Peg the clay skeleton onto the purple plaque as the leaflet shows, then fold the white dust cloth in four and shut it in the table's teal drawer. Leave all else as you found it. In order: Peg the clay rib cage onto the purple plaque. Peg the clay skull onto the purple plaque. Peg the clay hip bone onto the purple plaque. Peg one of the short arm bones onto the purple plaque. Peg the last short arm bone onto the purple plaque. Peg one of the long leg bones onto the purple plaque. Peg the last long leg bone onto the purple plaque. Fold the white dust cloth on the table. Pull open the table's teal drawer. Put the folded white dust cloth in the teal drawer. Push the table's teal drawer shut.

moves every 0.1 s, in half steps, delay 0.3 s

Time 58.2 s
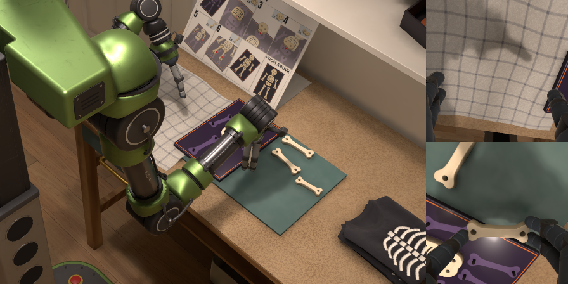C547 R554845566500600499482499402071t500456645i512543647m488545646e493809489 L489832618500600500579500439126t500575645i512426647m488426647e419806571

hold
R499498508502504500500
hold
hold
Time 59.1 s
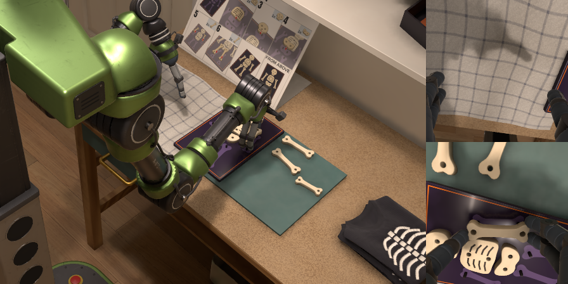C547 R556846584500600500462500407071t500456645i512543647m488545646e498805500 L489832618500600500579500439126t500575645i512426647m488426647e419806571

R500514498
R498514498500500500500
R498514498
R498514498
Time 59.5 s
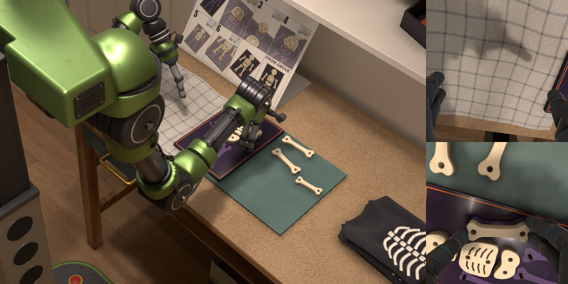C547 R556848584500600500463500407071t500456645i512543647m488545646e497806499 L489832618500600499579500439126t500575645i512426647m488426647e419806571

hold
R500506498
hold
hold
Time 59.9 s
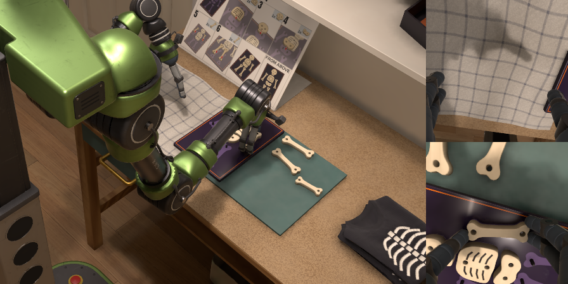C547 R556850584500600500463500407071t500456645i512543647m488545646e497806499 L489832618500600500579500439126t500575645i512426647m488426647e419806571

R500502498t500511500i500492500m500491500
R500500498t500504500i500497500m500497500
R500498498t500499500i500501500m500501500
Rt500498500i500502500m500502500
R500490498t500497500i500503500m500503500
R500478498t500496500i500504500m500504500
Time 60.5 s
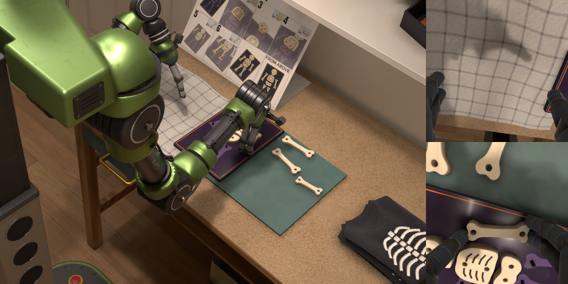C547 R556851584500600500463500407073t500455645i512544647m488545646e497806499 L489832618500600499579500439126t500575645i512426647m488426647e419806571

R501460496500496500500t500495500i500505500m500505500
R506446491500492500500t500497500m500502500
R520450478500478500500i500502500
R536462463500464500500
R548480452500452500500
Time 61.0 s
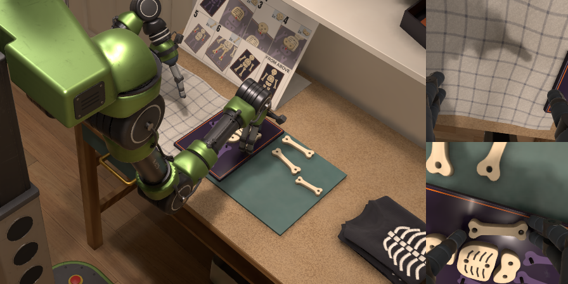C547 R556848583500600500463500407081t500450645i512548647m488549646e497806499 L489832618500600500579500439126t500575645i512426647m488426647e419806571

R553494447500446500500
R555502445500444500500
R555504445500444500500
R555502445500444500500
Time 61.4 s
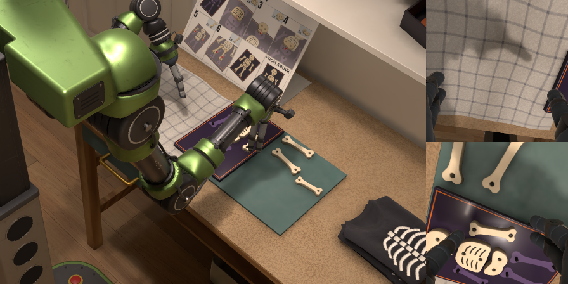C547 R561842579500600500479500402084t500449645i512550647m488550646e501805499 L489832618500600499579500439126t500575645i512426647m488426647e419806571

R555504445500444500500
R555504445500444500500
R555504445500444500500
R555504445500444500500
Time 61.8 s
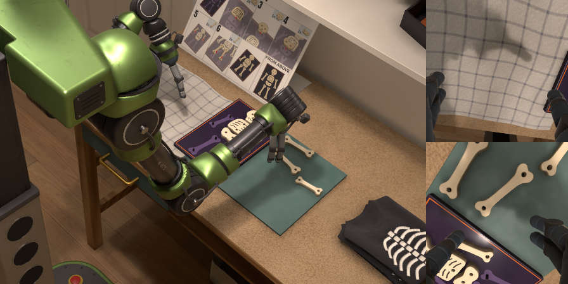C547 R570842570500600500510500400084t500449645i512550647m488550646e507803498 L489832618500600500579500439126t500575645i512426647m488426647e419806571

R553504445500444500500
R555502445500444500500
R553502445500444500500
R553502445502444498500
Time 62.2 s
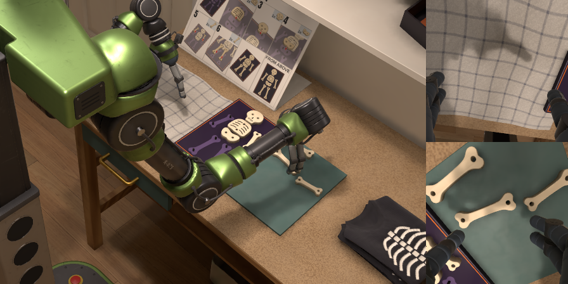C547 R579843562500600500540500408084t500449645i512550647m488550646e515800498 L489832618500600500579500439126t500575645i512426647m488426647e419806571

R549500448503446493500
R541498456504454491500
R530496466504466489500
R517496481502480491500
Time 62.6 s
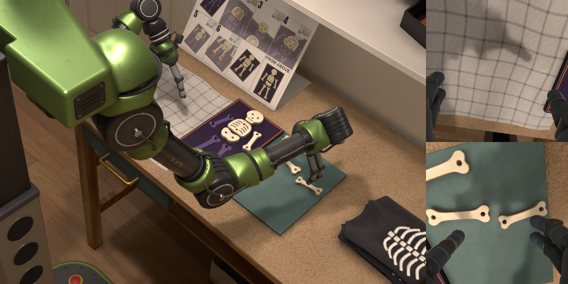C547 R588844553500600501566500425084t500449645i512550647m488550646e524795498 L489832618500600500579500439126t500575645i512426647m488426647e419806571

hold
hold
hold
hold
